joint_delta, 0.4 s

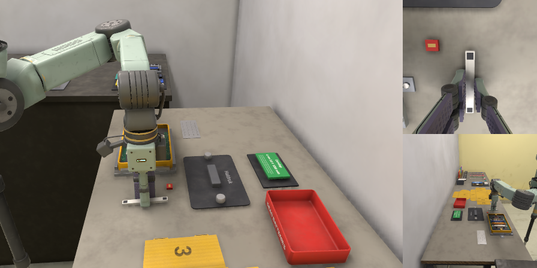R joints -53 100 84 137 79 86 96, 536 -94 18, 0 0 -100, 0 -100 0, 11. Torso joints 615. Base. Camera 566 -630 459, 14 87 -47, 99 -14 3

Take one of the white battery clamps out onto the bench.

R500500501500501500500510 B500500500
